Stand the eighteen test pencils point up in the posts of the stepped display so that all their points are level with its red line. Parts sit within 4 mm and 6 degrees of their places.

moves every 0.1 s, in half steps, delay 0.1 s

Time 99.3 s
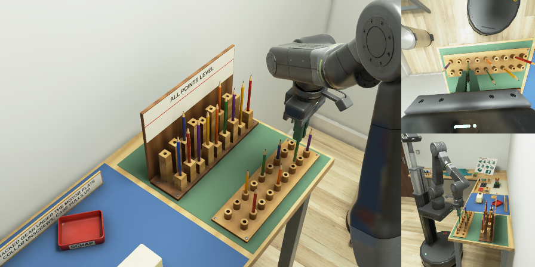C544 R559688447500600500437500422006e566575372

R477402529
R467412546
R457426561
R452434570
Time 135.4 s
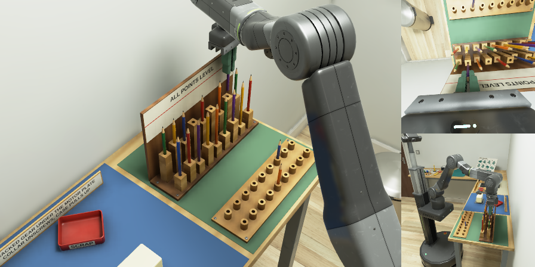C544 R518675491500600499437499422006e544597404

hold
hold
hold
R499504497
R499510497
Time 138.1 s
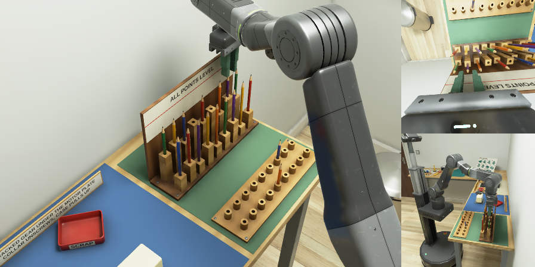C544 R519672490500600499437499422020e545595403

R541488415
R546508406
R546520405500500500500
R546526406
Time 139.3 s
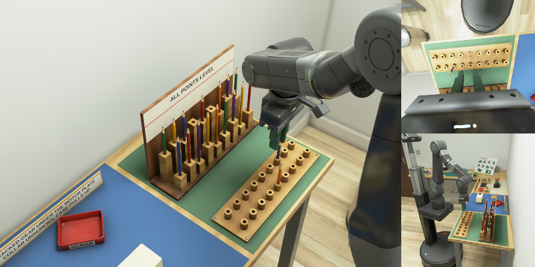C544 R545689437499600500437499422020e563573366

R506570487
R502552496
R501532498
R501516498
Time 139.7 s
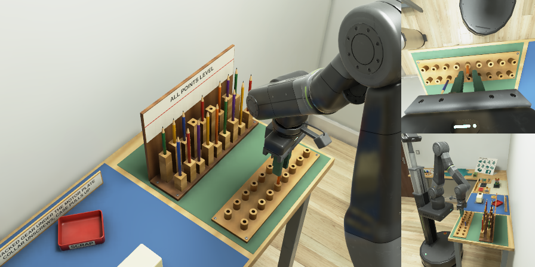C544 R547705433500600500437499422020e560576373

R501506498
hold
hold
hold
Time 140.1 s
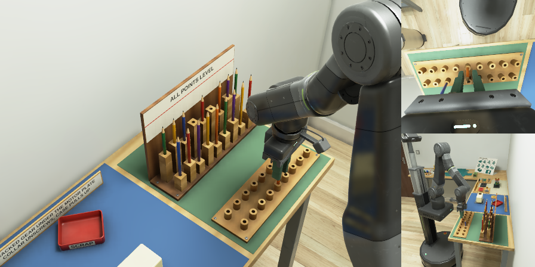C544 R547707433500600500437499422020e559577375

R500498500500500500480
hold
hold
hold
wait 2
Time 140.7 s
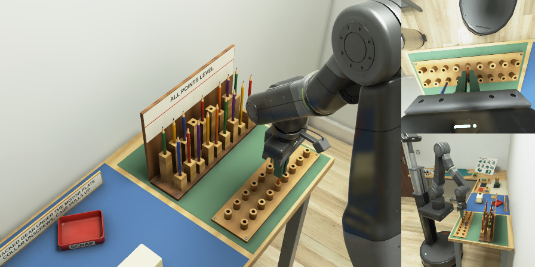C544 R547707433500600499437499422006e559577375

R501488498
R501466498
R501440498
R499416497
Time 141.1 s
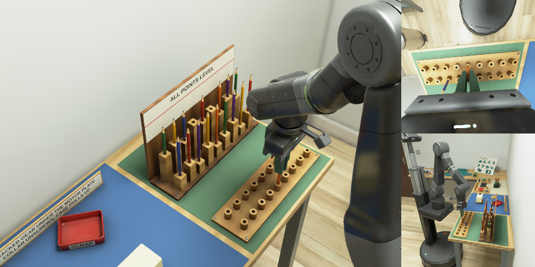C544 R547702433500600499437499422006e560576373

R497402501
R492400507
R481406520
R468414533
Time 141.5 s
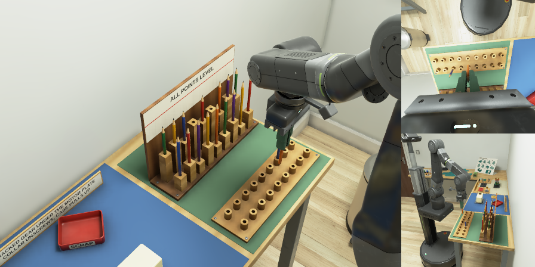C544 R546681434500600500437499422006e566572361

R458424546
R449434555
R443444561
R440450564
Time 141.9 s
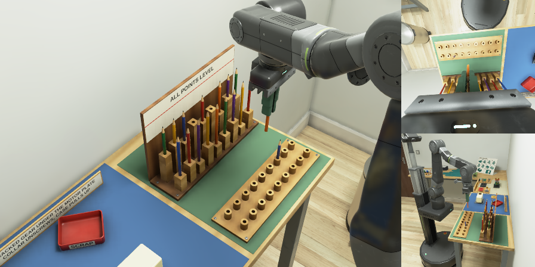C544 R536665445500600499437499422006e564572362

R439458566
R435466569
R432476571
R432488571
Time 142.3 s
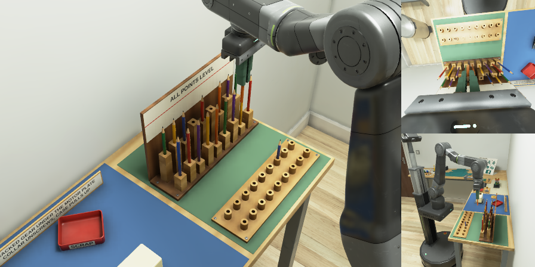C544 R522657460500600499437499422006e556577374

R437508570
R443530561
R458552544
R477572524
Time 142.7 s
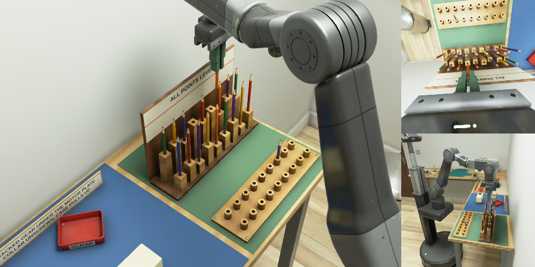C544 R509660475500600499437499422006e545586389

R491572509
R498558499
R501536498
R501522498
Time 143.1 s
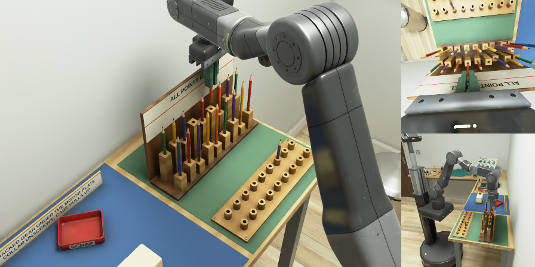C544 R507675477500600499437499422006e542591394

R501510498
hold
hold
R501504498
R503508499
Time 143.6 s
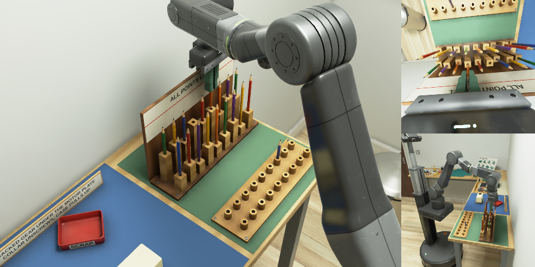C544 R507677477500600499437499422006e541592395

R503512499
R502514496
R500522496
R501528498
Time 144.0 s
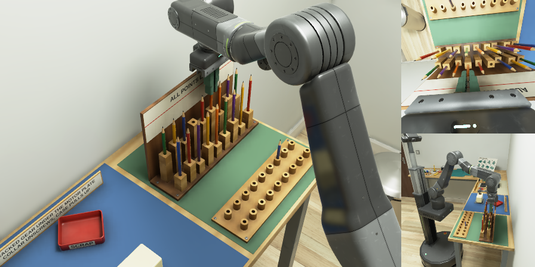C544 R507680477500600499437499422006e541592395

R501524498
R501516498
R501508498
hold
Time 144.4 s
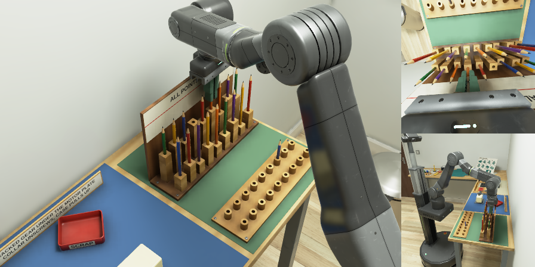C544 R507685477500600499437499422006e540593397

hold
hold
R501500498500500500514
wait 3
R501498498
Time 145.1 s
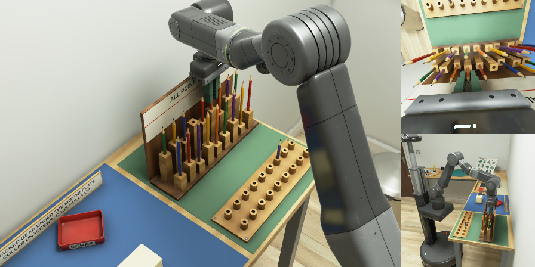C544 R507685477500600499437499422020e540593397

hold
R501494498
R501472498
R504448495
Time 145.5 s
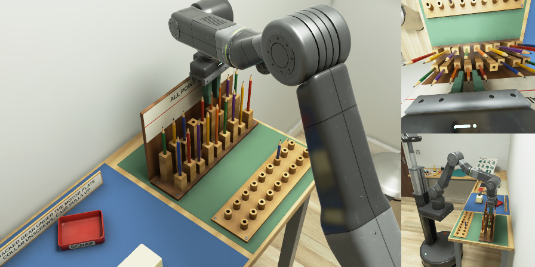C544 R507685477500600499437499422020e540593397

R520430487
R541426475
R568446462
R587478453
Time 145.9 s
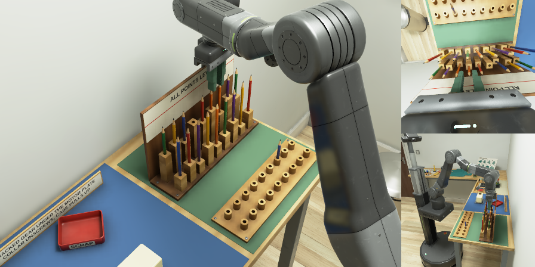C544 R511672474500600500437499422020e545588391

R595508451
R592528449
R586546451
R582560455
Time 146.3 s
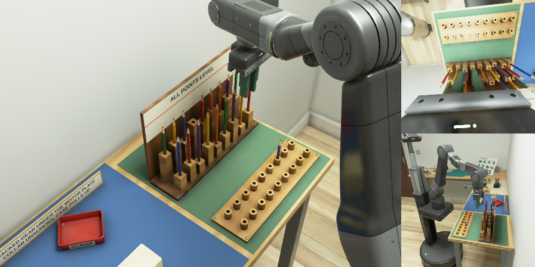C544 R531672464499600500437499422020e556580381

R573572460
R561582465
R541592475
R522598486
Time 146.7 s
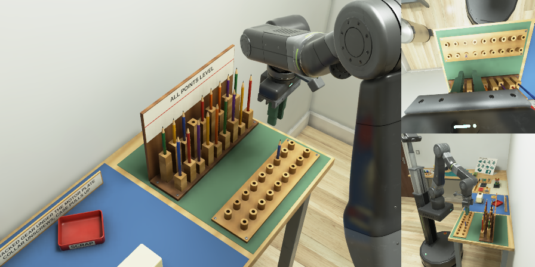C544 R547688456499600499437499422020e561578380

R510582494
R504558497
R502534496
R499518497
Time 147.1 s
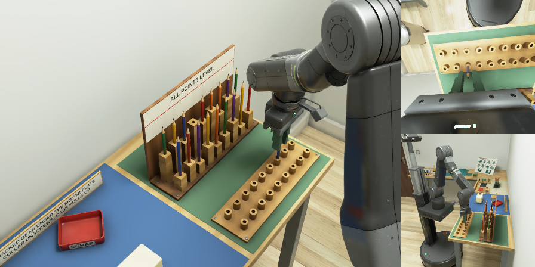C544 R550706454500600499437499422020e558582388

R499506497
hold
hold
hold
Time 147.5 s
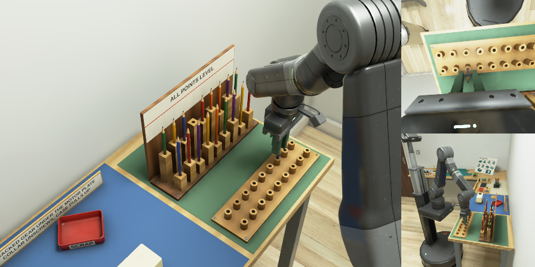C544 R550708454500600499437499422020e558583390

R501498498500500500480
hold
hold
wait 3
R499486497
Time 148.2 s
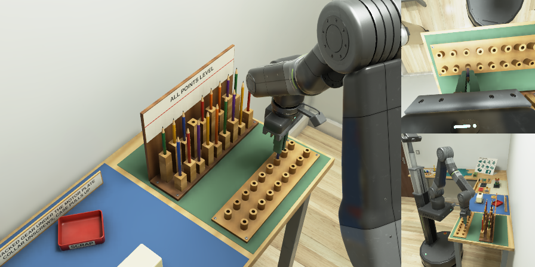C544 R550708454500600499437499422006e558583390

R499464497
R499436497
R501410498
R498398499
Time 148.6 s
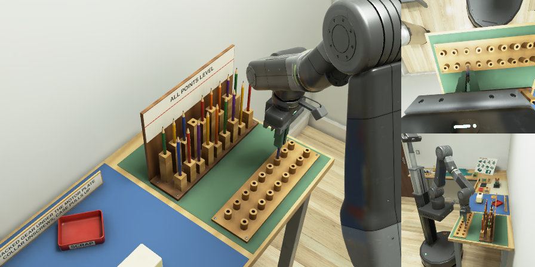C544 R550701454500600499437499422006e559581385

R494394499
R478398500
R458406504
R437418510
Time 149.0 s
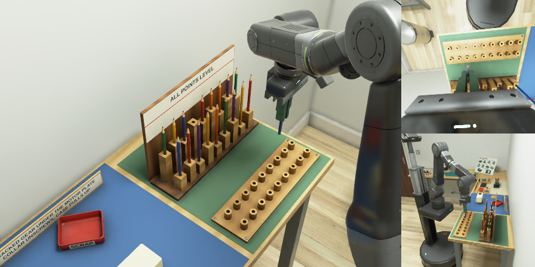C544 R548678454500600500437499422006e563576374

R423430512
R413444513
R407454513
R402466514
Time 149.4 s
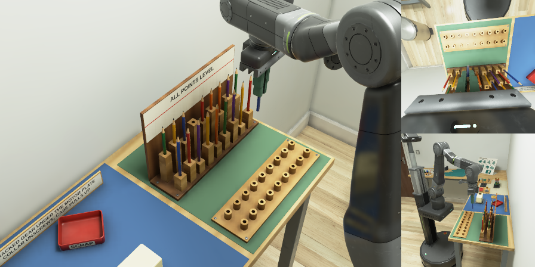C544 R532663457500600499437499422006e559576373

R399478515
R399496515
R400514514
R417540511
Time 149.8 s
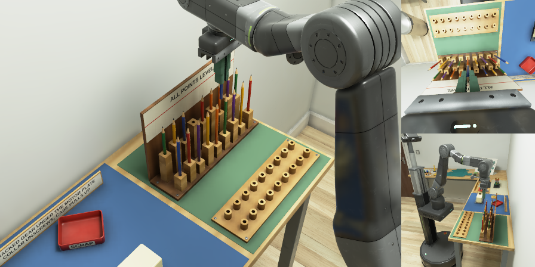C544 R510658461500600499437499422006e549581379

R443566508
R470570503
R489558499502500501500
R499540497
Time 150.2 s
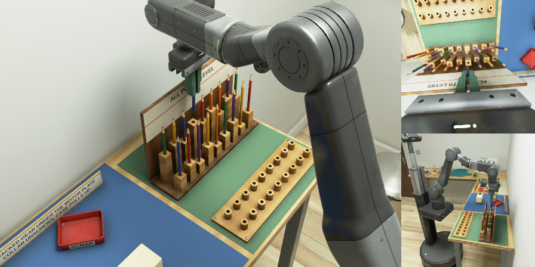C544 R496670463500600499437499422006e539587385

R503524499
R503512499
hold
hold
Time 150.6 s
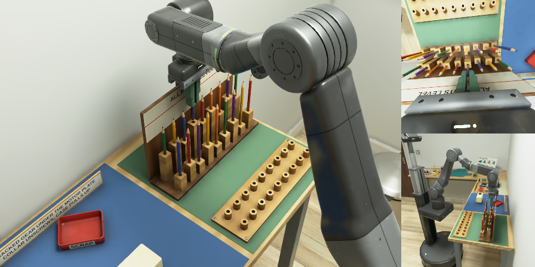C544 R496677463500600500437500422006e538588386

hold
hold
hold
R503498499
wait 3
R501504498
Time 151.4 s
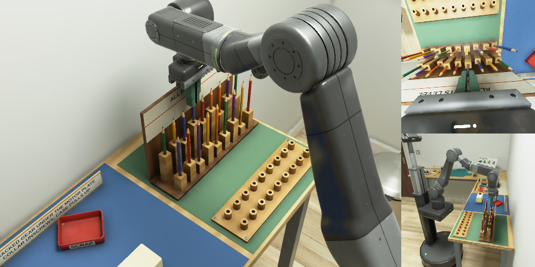C544 R496677463500600500437500422006e538588386

R501508498
R501512498
R501514498
R501522498
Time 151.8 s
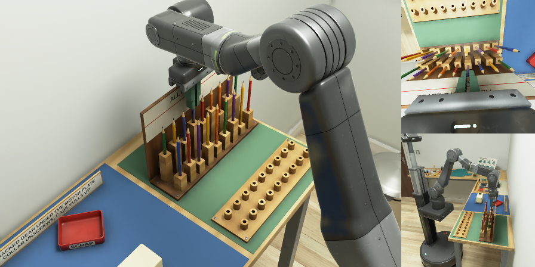C544 R496679463500600500437500422006e538588386

R501528498
R501526498
R501518498
hold
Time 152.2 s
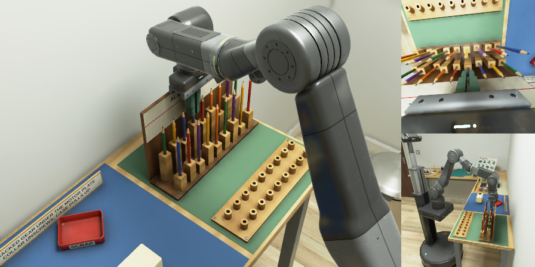C544 R496685463500600500437500422006e537589388

hold
R503500499
hold
R503500499500500500514
hold
R501500498
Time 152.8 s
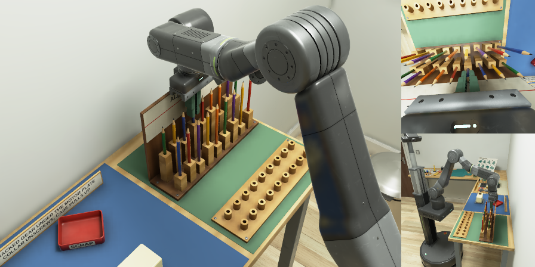C544 R496685463500600500437499422006e537589388

hold
R501494498
R501476498
R501452498
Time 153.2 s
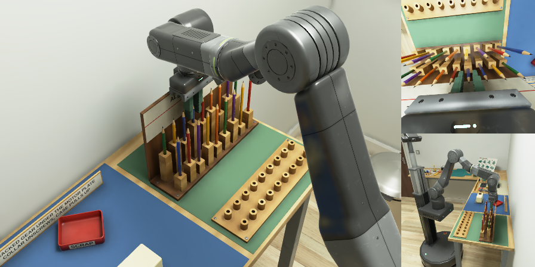C544 R496685463500600500437500422020e537589388

R501426498
R504406497500500500540
R512400493500500500540
R525404485500500500540
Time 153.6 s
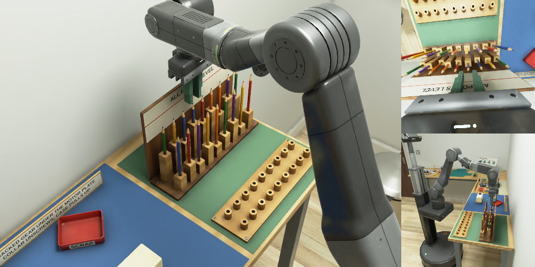C544 R496670463500600500437500422020e540586385

R546418474500500500540
R567436464500500500540
R581454457500500500540
R584466456500500500522
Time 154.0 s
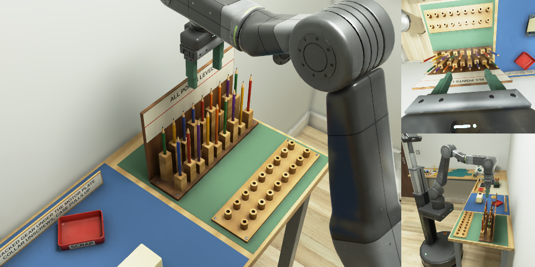C544 R505653458500600500437500422088e548580376

R575472461
R562478468
R543486476
R528490483
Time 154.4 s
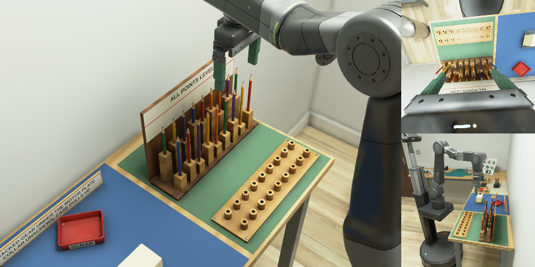C544 R521647449499600500437500422110e559574366

R513494491
hold
hold
hold
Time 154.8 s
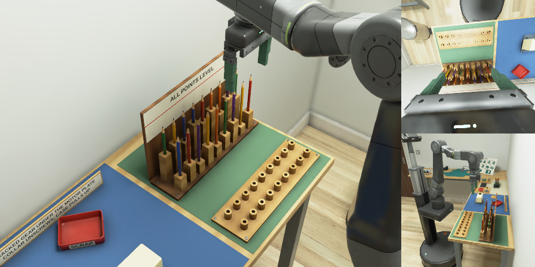C544 R525645447499600500437500422110e561573363

hold
hold
hold
hold
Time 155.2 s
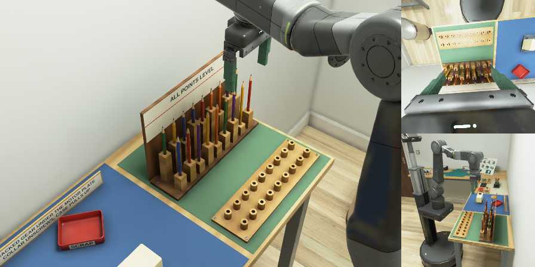C544 R525645448500600500437500422110e561573363

hold
hold
hold
hold
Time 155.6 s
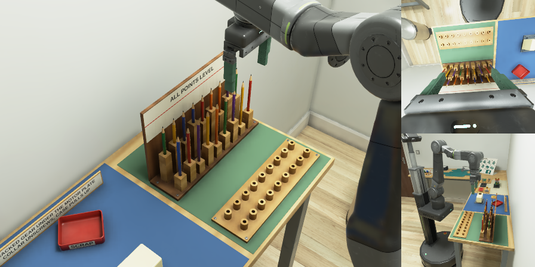C544 R525645448500600500437500422110e561573363

done
